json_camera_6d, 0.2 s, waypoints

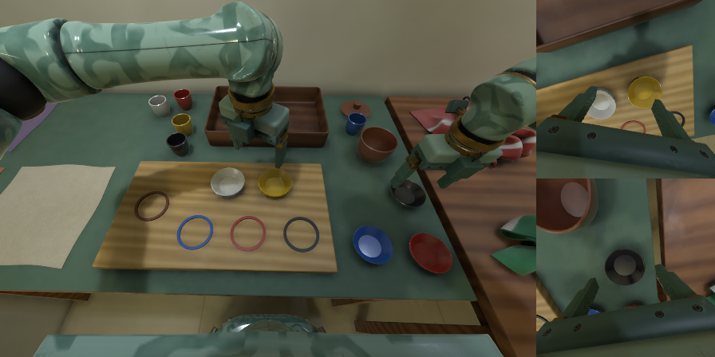R 331 7 448, -1 56 83, 100 1 1, 94. L -21 -55 436, 2 52 85, 87 41 -28, 91. Base. Head 0 56. Camera 439, 0 -56 -83
{"right": {"position": [0.331, 0.007, 0.448], "rotation": [0.002, -0.830, 0.558, 1.000, 0.005, 0.005], "gripper": 0.094}, "left": {"position": [-0.021, -0.055, 0.436], "rotation": [0.499, -0.745, 0.443, 0.866, 0.414, -0.280], "gripper": 0.091}, "base": [0.000, 0.000, 0.000], "head": [0.000, 0.978]}

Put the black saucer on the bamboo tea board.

{"right": {"position": [0.331, 0.007, 0.448], "rotation": [0.002, -0.830, 0.558, 1.000, 0.005, 0.005], "gripper": 0.094}, "left": {"position": [-0.062, -0.082, 0.454], "rotation": [0.490, -0.771, 0.406, 0.871, 0.411, -0.270], "gripper": 0.091}, "base": [0.000, 0.000, 0.000], "head": [0.000, 0.978]}
